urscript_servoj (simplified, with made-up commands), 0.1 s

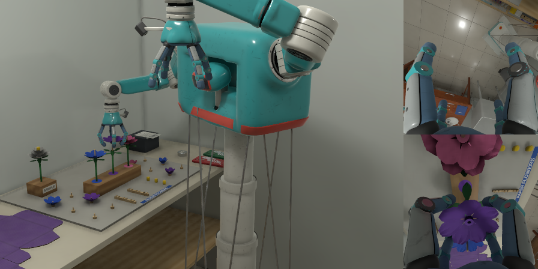R joints -31 53 18 111 63 -83 -73, 202 -544 984, 6 11 -99, 34 93 12, 59, tips 0 -39 123, 33 0 123, 0 33 123, -33 0 123. L joints 89 72 -55 99 -71 111 -38, 424 313 1394, 0 0 -100, 0 -100 0, 126, tips 0 73 123, 73 0 123, 0 -73 123, -73 0 123. Torso joints 671. Base. Camera 1009 1225 1590, -55 -78 -29, -82 57 0
right: servoj([-0.5453, 0.9173, 0.3091, 1.9304, 1.0945, -1.4537, -1.2822])
right: rq_move(136)
right: set_thumb([0.000, -0.039, 0.123])
right: set_index([0.033, 0.000, 0.123])
right: set_middle([0.000, 0.033, 0.123])
right: set_ring([-0.033, 0.000, 0.123])
left: servoj([1.5581, 1.2628, -0.9544, 1.7309, -1.2443, 1.9433, -0.6672])
left: rq_move(0)
left: set_thumb([0.000, 0.073, 0.123])
left: set_index([0.073, 0.000, 0.123])
left: set_middle([0.000, -0.073, 0.123])
left: set_ring([-0.073, 0.000, 0.123])
set_torso([0.671])
set_base([0.000, 0.000, 0.0000])

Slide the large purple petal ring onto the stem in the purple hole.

right: servoj([-0.5416, 0.9146, 0.3019, 1.9245, 1.0890, -1.4485, -1.2841])
right: rq_move(127)
right: set_thumb([0.000, -0.038, 0.123])
right: set_index([0.039, 0.000, 0.123])
right: set_middle([0.000, 0.039, 0.123])
right: set_ring([-0.039, 0.000, 0.123])
set_base([0.000, 0.000, 0.0005])
